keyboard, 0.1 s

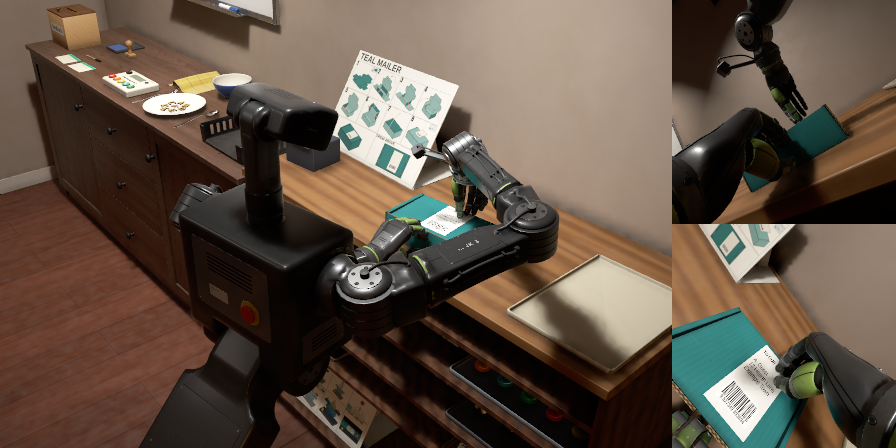R 287 794 1434, -1 100 -1, 44 1 90, 4, tips 15 37 125, 21 56 126, 4 56 126, -12 57 121, -27 59 109. L 183 840 1359, 61 53 59, -38 85 -37, 19, tips 15 -30 124, 21 -64 125, 4 -64 125, -13 -64 121, -27 -67 109. Base. Camera 878, 0 50 87, 100 1 0

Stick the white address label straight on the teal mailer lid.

R> a5 f1 s5
